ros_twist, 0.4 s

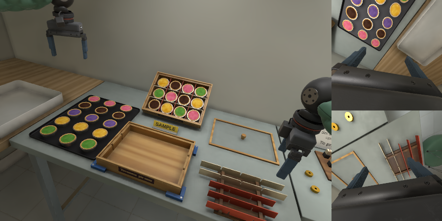R 451 -751 140, 1 1 -100, -85 53 -1, 110. L 867 -30 251, 0 0 -100, 0 100 0, 110. Camera 82 -356 513, 84 -9 -53, -4 -99 11

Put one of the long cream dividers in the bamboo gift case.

right_twist: {linear: {x: 0.011, y: -0.016, z: -0.035}, angular: {x: -0.02, y: 0.03, z: 0.28}}
right_gripper: {position: 0.110}
left_twist: {linear: {x: 0.000, y: 0.000, z: 0.000}, angular: {x: 0.00, y: 0.00, z: 0.00}}
left_gripper: {position: 0.110}
